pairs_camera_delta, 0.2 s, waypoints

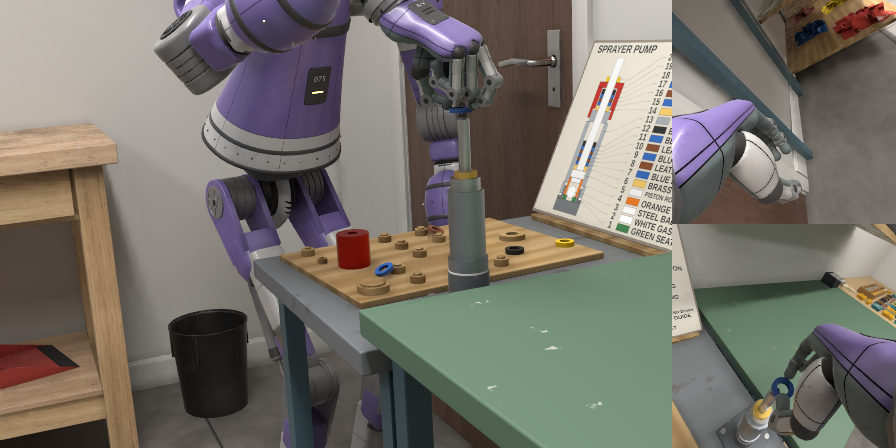R 144 -128 1013, 20 91 37, 76 9 -64, 12, tips 17 28 107, 17 65 108, 6 45 63, -11 43 56. L 318 271 1807, 7 97 22, -61 -13 78, 34, tips 15 -22 124, 21 -72 125, 4 -71 126, -12 -72 122. Base. Camera 1121, -7 -97 -22

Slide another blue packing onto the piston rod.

R: position x=+5 y=+23 z=+9 rotation rx=+0.0 ry=+0.0 rz=+0.0 grip=-12 thumb thumb_x=-1 thumb_y=+4 thumb_z=-3 index index_x=+1 index_y=-7 index_z=-3 middle middle_x=+0 middle_y=+0 middle_z=+0 ring ring_x=+0 ring_y=+0 ring_z=+0 | L: position x=+0 y=+0 z=-1 rotation rx=+0.0 ry=-0.4 rz=+0.0 grip=+1 thumb thumb_x=+0 thumb_y=+0 thumb_z=+0 index index_x=+0 index_y=+1 index_z=+0 middle middle_x=+0 middle_y=+0 middle_z=+0 ring ring_x=+0 ring_y=-1 ring_z=+0 | base forward=+0 left=+0 turn_left=+0.0
